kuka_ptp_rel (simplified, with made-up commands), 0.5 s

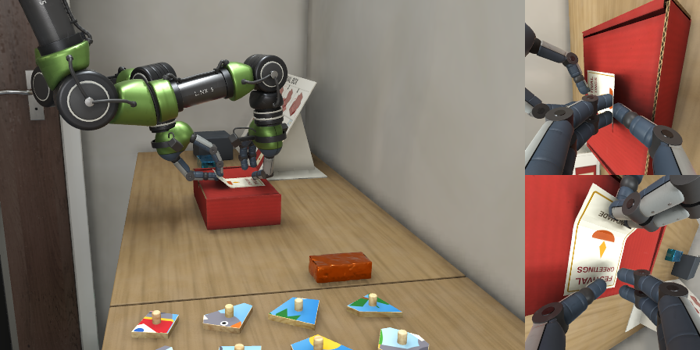R joints -13 11 91 0 -96 -97, 516 -27 98, -14 62 -77, -34 70 62, 13, tips 0 -16 145, 12 14 146, -12 15 147. L joints -47 -7 108 -6 -94 43, 431 -32 93, 76 -5 -65, -65 4 -76, 0, tips 0 7 145, 12 -7 146, -12 -5 146. Torso joints 699. Base. Camera 319 -1171 394, 18 95 -26, 98 -19 0

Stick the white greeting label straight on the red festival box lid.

R: PTP_REL {A1 0.05, A2 0.02, A3 -0.60, A4 0.08, A5 0.52, A6 -0.55}
R: GRIP(13.5)
L: PTP_REL {A1 -0.08, A2 0.05, A3 0.00, A4 0.00, A5 -0.08, A6 0.08}
L: GRIP(0.6)
